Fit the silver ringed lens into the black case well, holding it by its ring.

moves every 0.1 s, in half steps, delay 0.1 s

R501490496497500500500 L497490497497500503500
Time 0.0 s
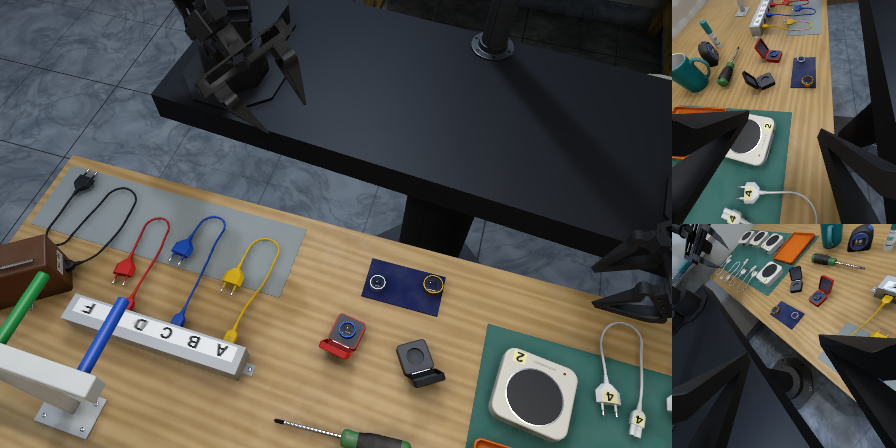C559 R476640383556566451423520440066 L580660327428569505536531588066

R508496486497498500500
R520506467496496502500
R539518444494492503500
R560530425493490504500
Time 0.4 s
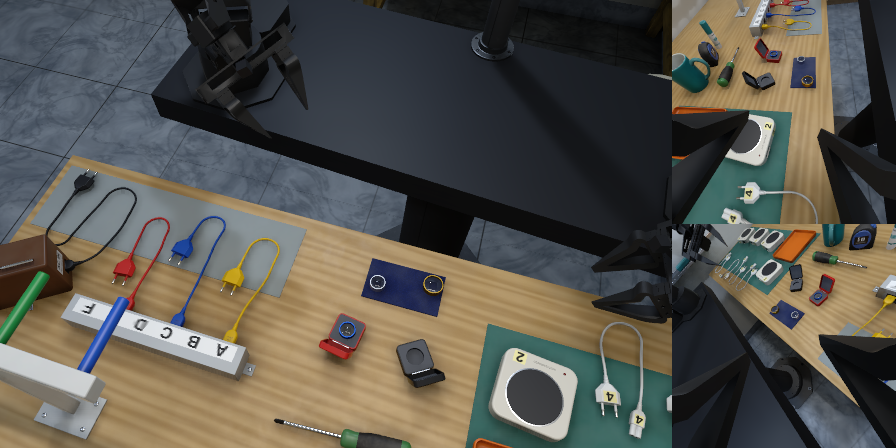C559 R477642381556567452424520439066 L580660327428569505536531588066

R571540416492488506500
R575546411492488506500
R572550412490488505500
R570554412490490505500
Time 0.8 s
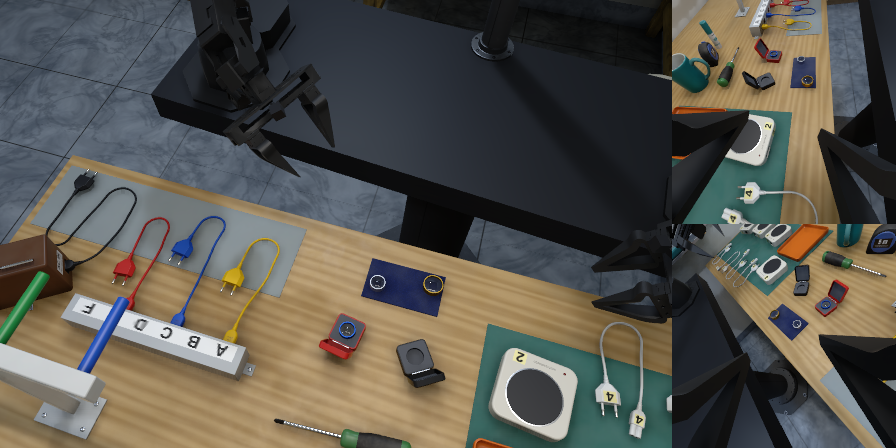C559 R488651369557569455428515433066 L580660327428569505536531588066

R567560415489490506500
R565566416490490507500
R563574422490488507500
R559580429492488506500
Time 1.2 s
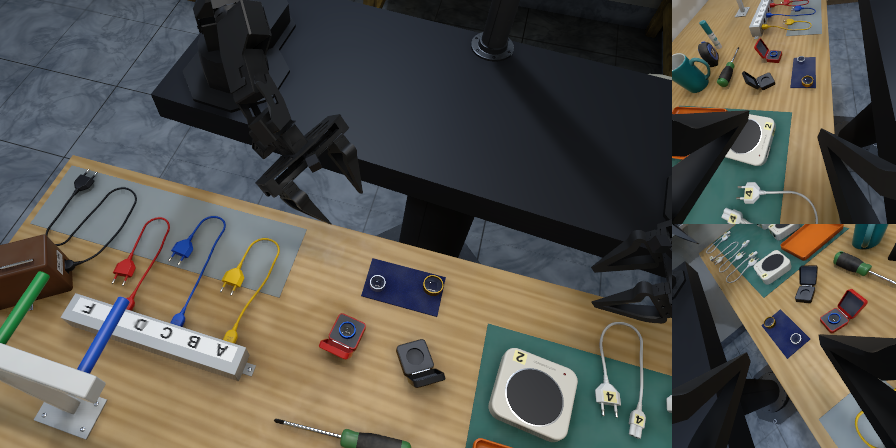C559 R498663357557570456432509427066 L580660327428569505536531588066

R551582438492488506500
R544580448492490506500
R536570459490490505500
R527556471492492503500
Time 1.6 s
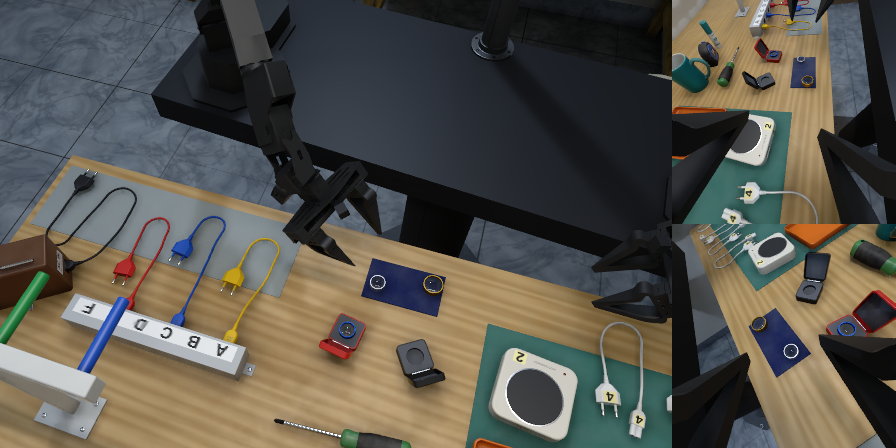C559 R506679349557571459438503421066 L580660327428569505536531588066

R521538478493494502500
R514522483
R511506486
R508494488496500499500
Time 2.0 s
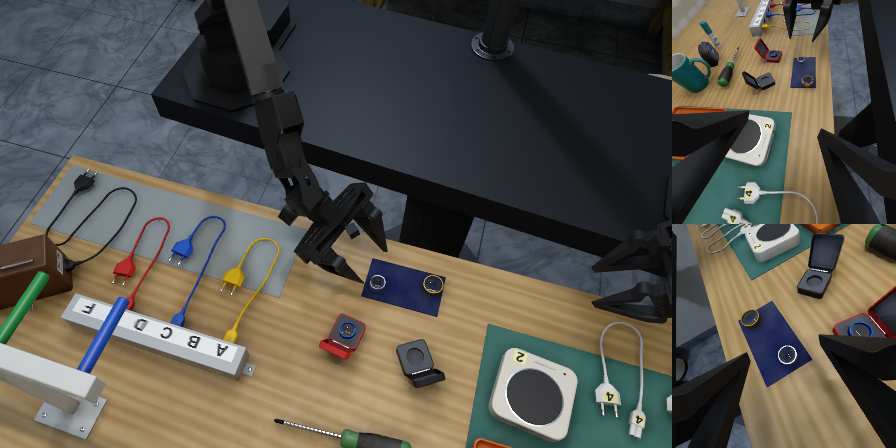C559 R508687347557572460442500419066 L580660327428569505536531588066

hold
hold
hold
R508510494499500499474
R513534498500500500500
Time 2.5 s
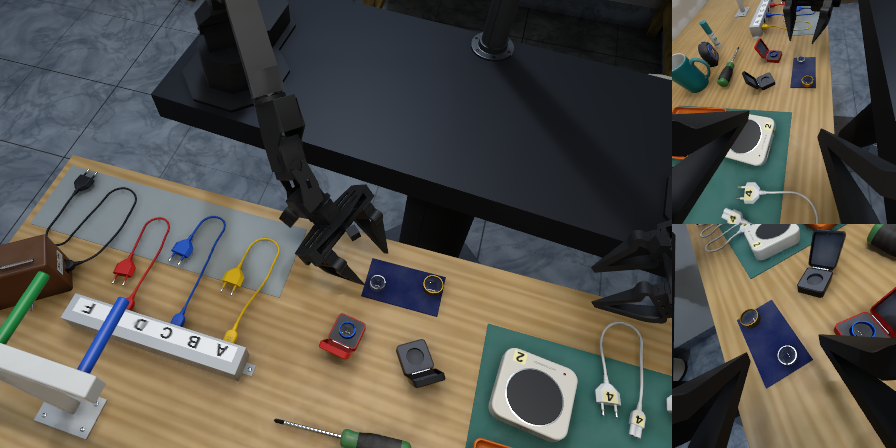C559 R508688347557572460442500419064 L580660327428569505536531588066

R515546495
R518544490496502499500
R515532484
R514522483
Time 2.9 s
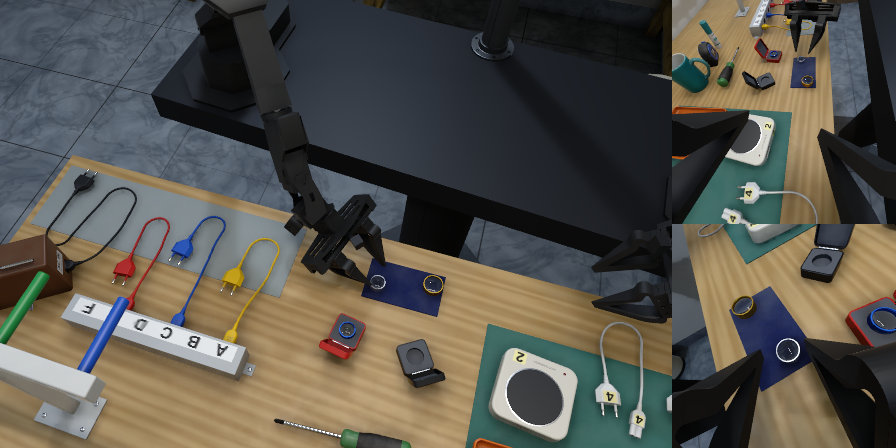C559 R510697347556573460443500418040 L580660327428569505536531588066

R512510484
hold
R508492488
hold
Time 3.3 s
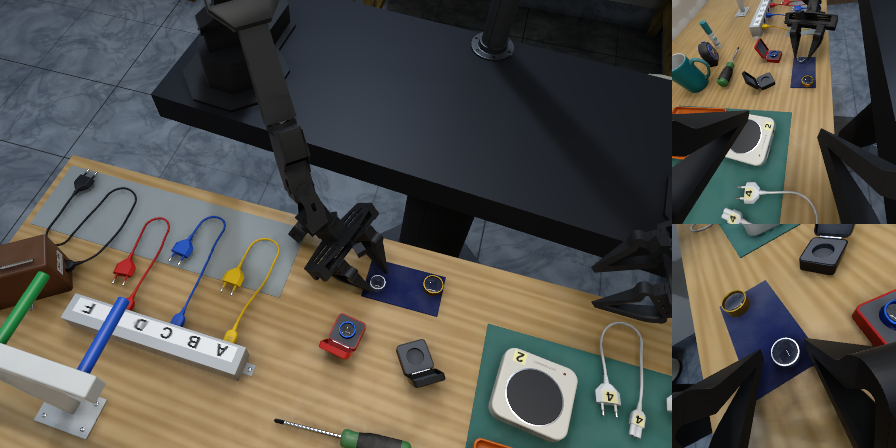C559 R511701347556572460441500419040 L580660327428569505536531588066

hold
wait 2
R505486489496500499482
hold
hold
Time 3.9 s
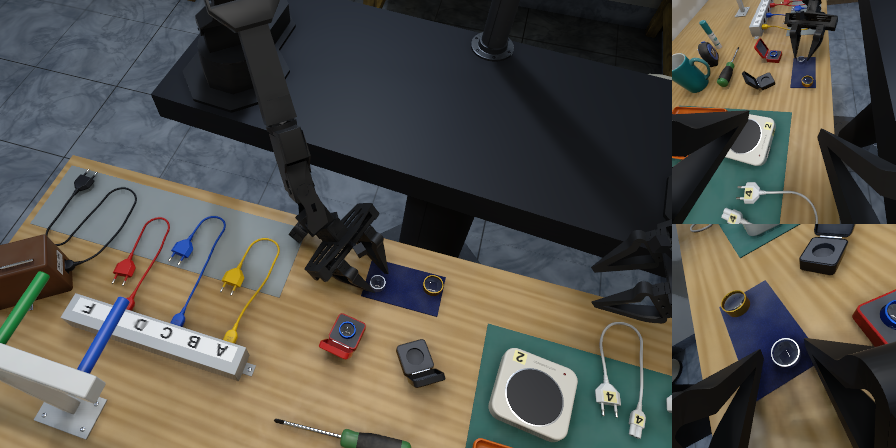C559 R511701346556572460441500419027 L580661327428569505536531588066

R505488489496500499494
R507472487
R509446481491502497500
R513422471493504499500
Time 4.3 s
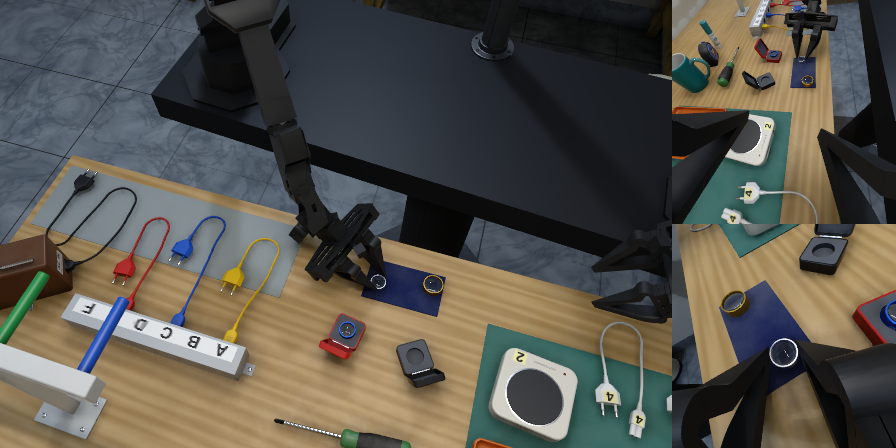C559 R511701346556572460441501419025 L580661327428569505536531588066

R520402456493506502500
R531402433496506504500
R538428413500504508500
R542454397503504514500
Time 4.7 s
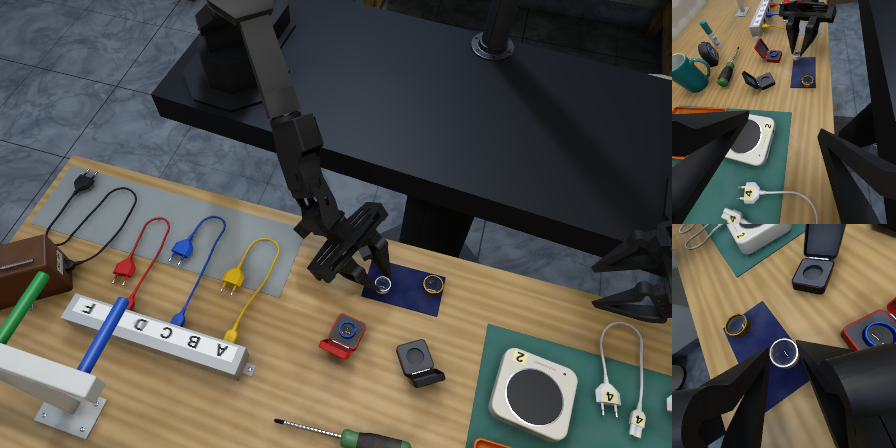C559 R513692341553574459436503423025 L580661327428569505536531588066

R543484390506504517500
R542494391505504518500
R540494405503504517500
R535496428503504514500
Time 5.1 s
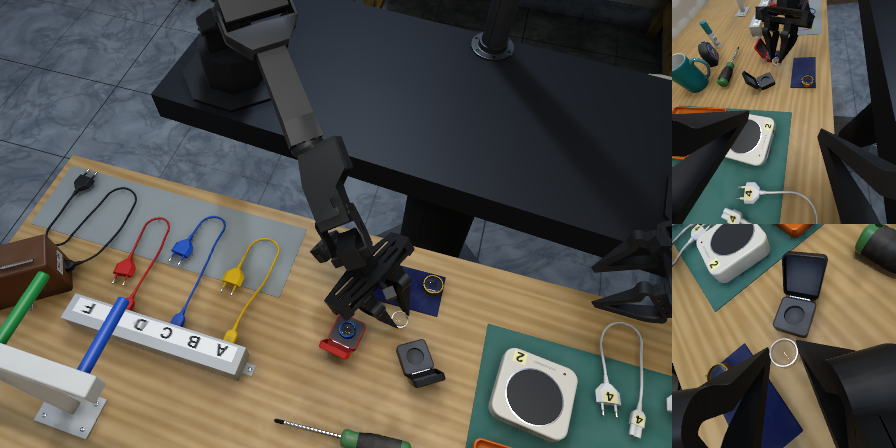C559 R519691324545581462432504427025 L580661327428569505536531588066

R530496448502502510500
R524492465
R519488477497500503500
R512484484
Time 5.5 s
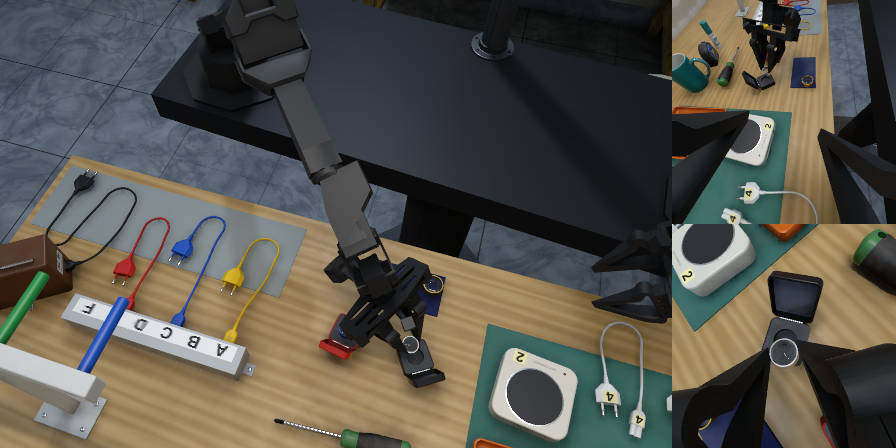C559 R523694317539584464430502428025 L580661327428569505536531588066

hold
R508480491
hold
hold
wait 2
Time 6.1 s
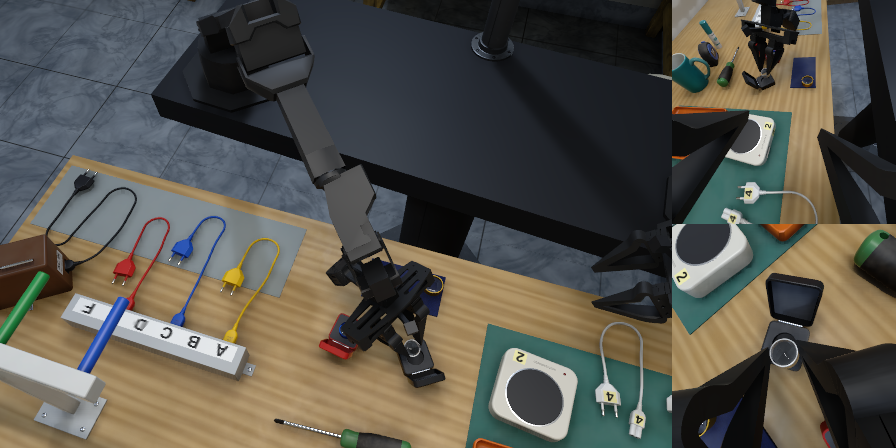C559 R524694317538585464430501429025 L580661327428569505536531588066

hold
R511484488
R517490485
R518492484
R519490485
hold
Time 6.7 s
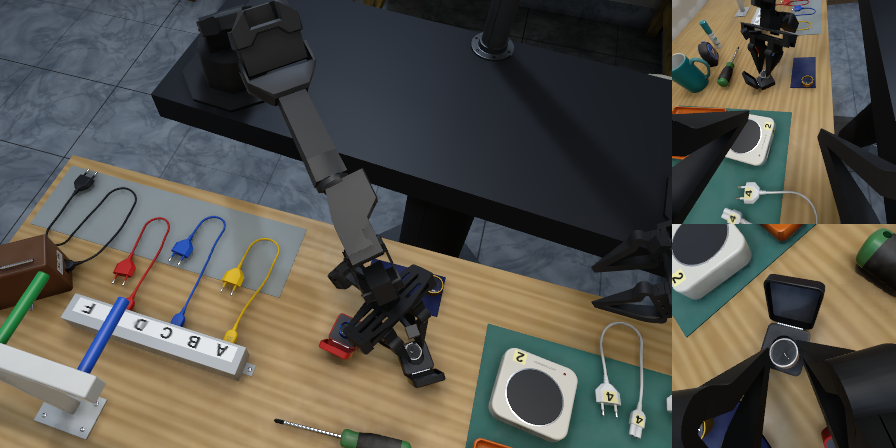C559 R524696316538585464430501429025 L580661327428569505536531588066

R515482487
hold
R511482488
R511484491
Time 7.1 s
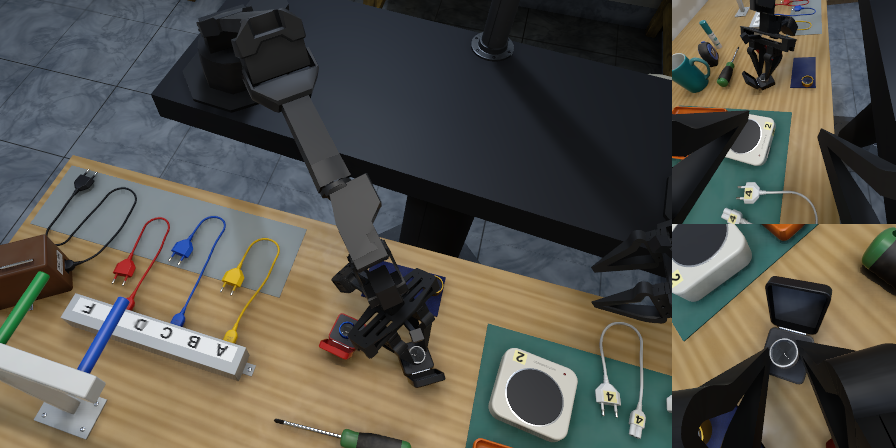C559 R526697315538585464430501429025 L580661327428569505536531588066

R510488493497500497500
R507494496499500499500
R504496498
R504496498499500499500
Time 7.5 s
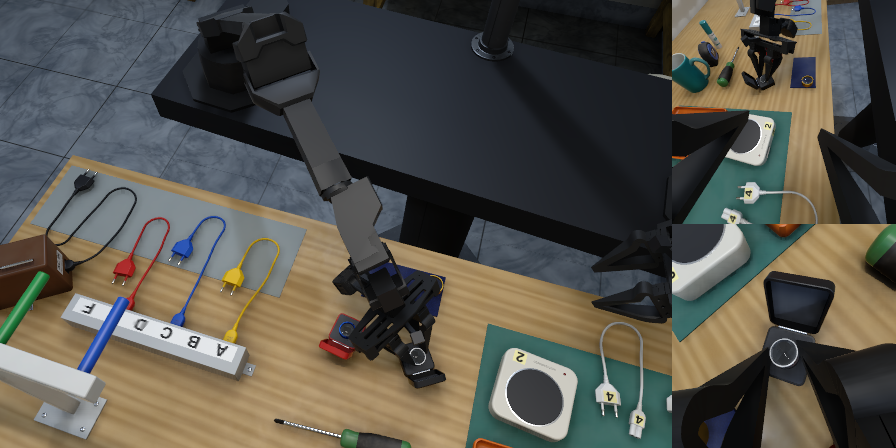C559 R526698315538585464430501429025 L580661327428569505536531588066

R503492497
R504482496497500497500
R507470493
R507468493496500496500
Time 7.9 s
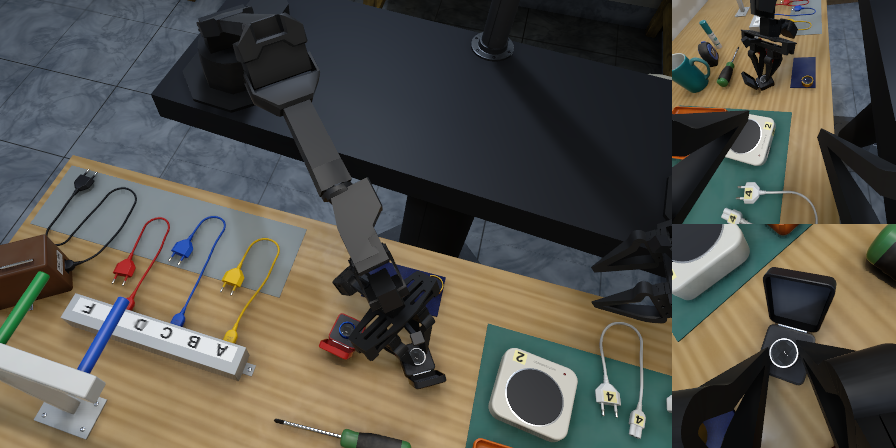C559 R526699315538585464430501429025 L580661327428569505536531588066

hold
R507466490
R507466490494500497500
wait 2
R507468490494500497510
R507468490494500497507
hold
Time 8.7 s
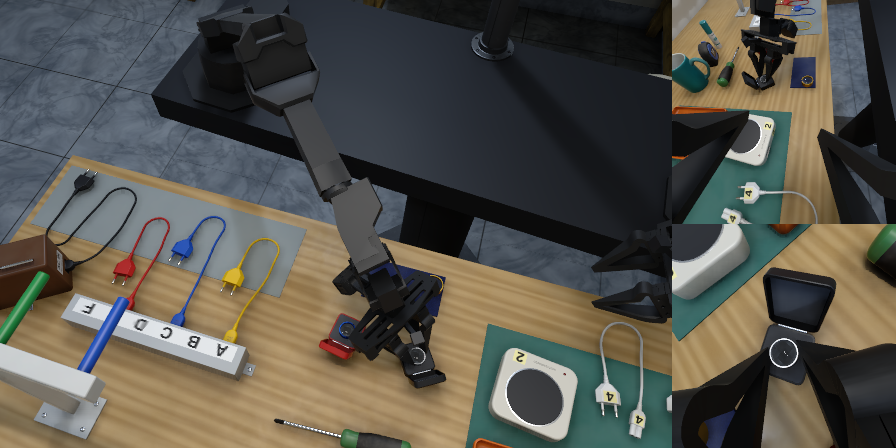C559 R526699315538585464430502429030 L580661327428569505536531588066

hold
R507464490
R507446490493500496500
R505420489491500495500
R500394492487500490500
R494366497483500486512
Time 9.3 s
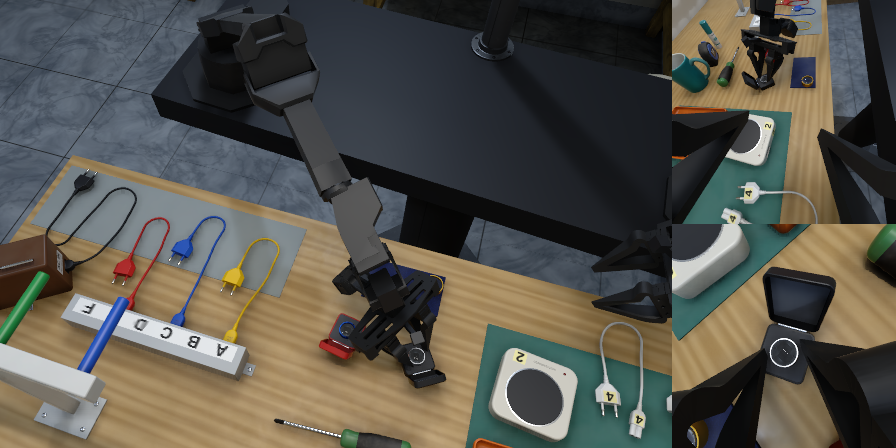C559 R526698315538586465430502429032 L580661327428569505536531588066

R479346508478502482500
R465342517477502484526
R458354524477504484500
R461376527477504484500
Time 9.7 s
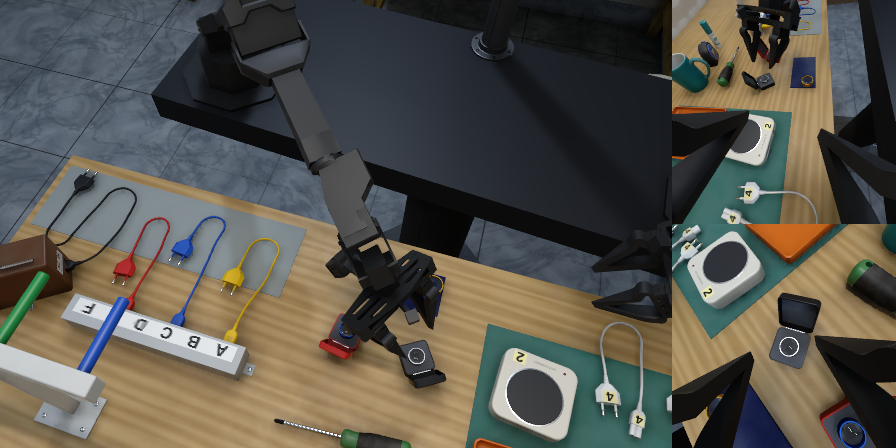C559 R523685317542582461430501428066 L580661327428569505536531588066

R474408519
hold
hold
hold
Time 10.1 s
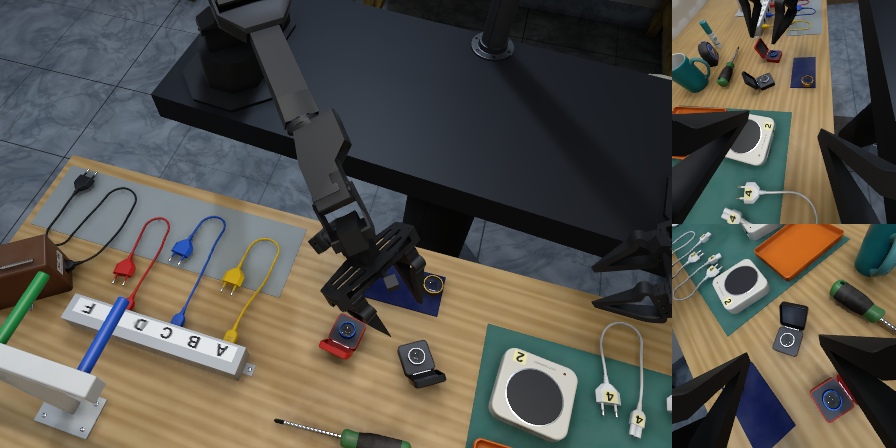C559 R518675321546577455430500429066 L580661327428569505536531588066

hold
hold
hold
hold
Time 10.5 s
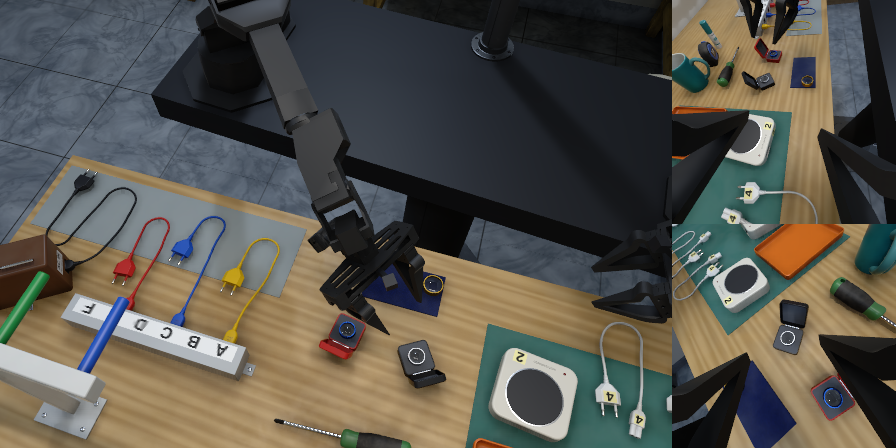C559 R518675322546577455429501429066 L580661327428569505536531588066

hold
hold
hold
hold
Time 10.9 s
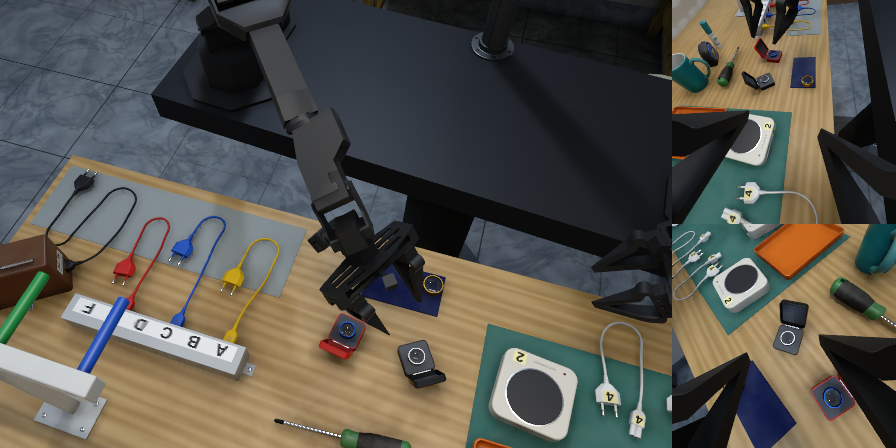C559 R518675322546577455429501429066 L580661327428569505536531588066

done
